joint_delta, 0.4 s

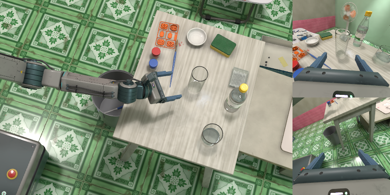R joints 45 0 26 57 -83 89, 701 -62 539, -6 83 -55, 97 -9 -24, 110. L joints 24 18 70 -29 -41 -129, 758 528 633, 73 55 -41, 60 -80 0, 92. Torso joints 561. Camera 782 -108 2194, -7 33 -94, 95 30 4

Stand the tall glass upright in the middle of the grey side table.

done
